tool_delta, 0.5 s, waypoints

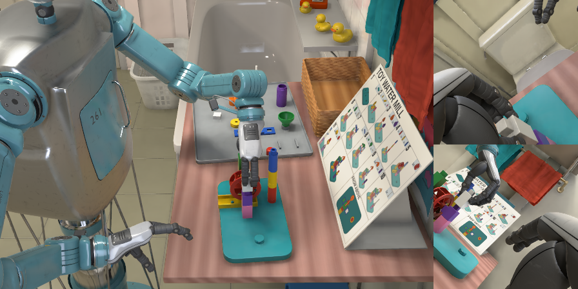R -138 831 755, 64 74 19, 71 -67 21, 96, tips 15 -12 123, 21 106 124, 4 106 125. L 44 784 938, -2 100 -2, -10 1 100, 19, tips 15 -29 124, 23 -62 126, 5 -63 125. Base. Camera 930, -2 59 81, 100 4 0

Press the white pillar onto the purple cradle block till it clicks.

Rt500500500i500500500m500500500 L500500503500500500485t506473490i497520492m500508497 B500500500
